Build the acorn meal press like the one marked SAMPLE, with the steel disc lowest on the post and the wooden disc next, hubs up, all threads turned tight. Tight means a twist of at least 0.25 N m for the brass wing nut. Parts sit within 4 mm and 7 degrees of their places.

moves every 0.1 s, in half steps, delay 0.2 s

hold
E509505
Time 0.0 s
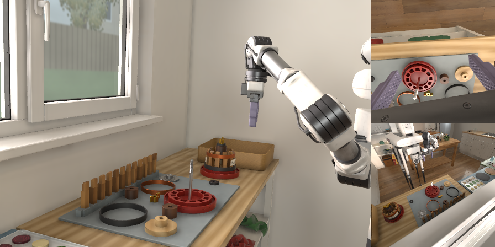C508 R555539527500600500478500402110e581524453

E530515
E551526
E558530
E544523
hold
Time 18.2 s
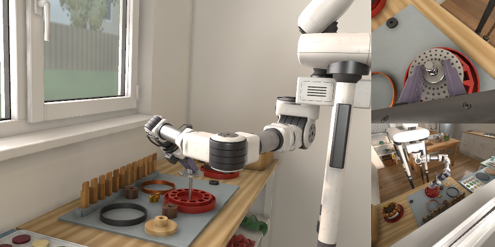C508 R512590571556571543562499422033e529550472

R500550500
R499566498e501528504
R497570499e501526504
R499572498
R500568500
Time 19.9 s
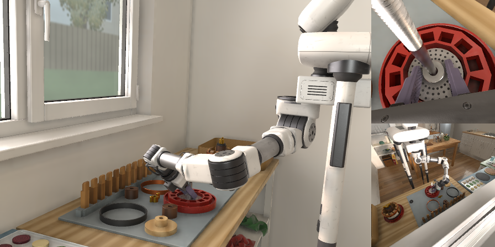C508 R511615571556570544562499422046e530562473

hold
R497474493498500501500
R491454478498500501504
R478458440497500503500
R464476405496500506508
R454488385493500509500
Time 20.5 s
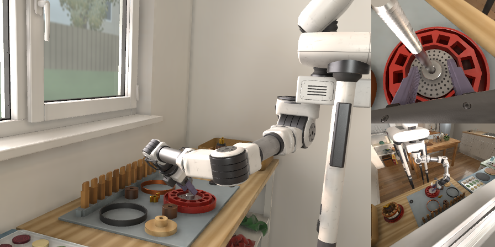C508 R509608565555572543562499422050e532558470

R452494381493502509505
R453496379492502507500
R453496377492500507504e528474478
R454496381493500509500e525476481
R457496388495500509500e520478485
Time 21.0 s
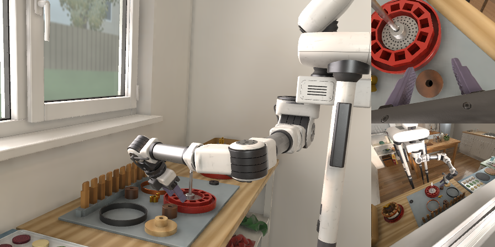C508 R497606534549578538562499422063e542551462

R467498412496500506500
R475498439495500504500
R487498468
R496500491
hold
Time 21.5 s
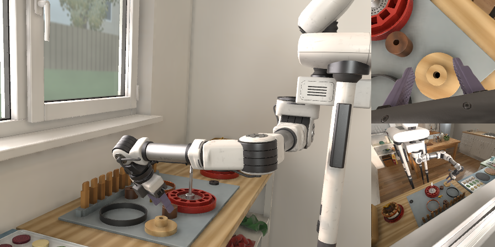C508 R489605513545582536562500422063e546547459

hold
hold
R500526504
R500550506500500500487
R500556504
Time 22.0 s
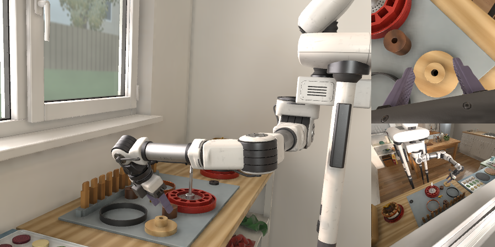C508 R489607513545582535562499422063e545548459

R500546500
R502528499
hold
hold
R498500501500500500460
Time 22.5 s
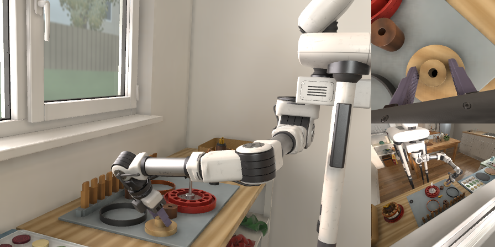C508 R489616514545582535562499422050e545554460

R498500501500500500460
R500500500500500500461
hold
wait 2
R501476504
R504450511
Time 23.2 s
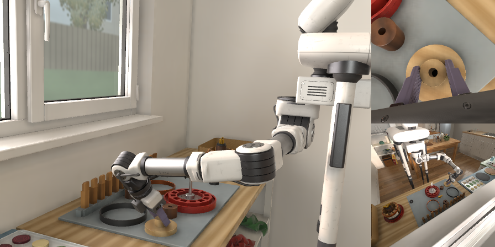C508 R489616514545582535562499422038e545554460

R514428535
R525420563
R533418582
R536420589
R535422592e483458511
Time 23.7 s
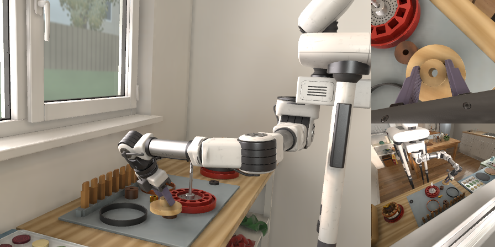C508 R494599526545582535562499422038e545545460

R535422592
R536422589
R536422589
R535422592
R535426592e465454536
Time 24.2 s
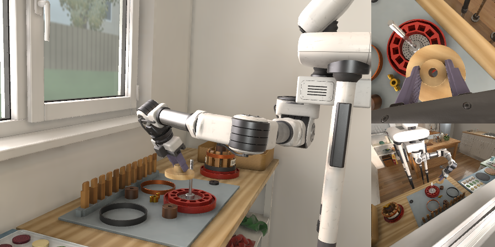C508 R503578550545582535562499422038e539534464

R536440589e464454540
R533460582
R522498554
R507528523
R501528504
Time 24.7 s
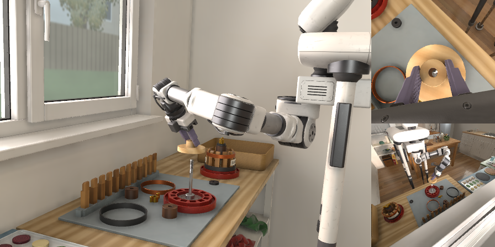C508 R512566571545582535562499422038e530526473

hold
hold
hold
R499512498
R500524500
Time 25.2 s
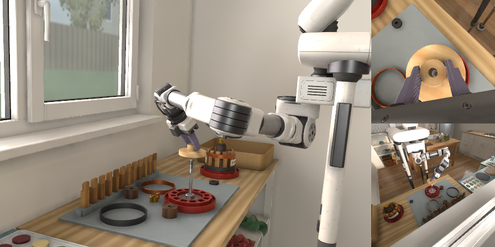C508 R512569572545582535562499422038e530528473

R500528500
R500528500
R502528499
R500528500
R500528500
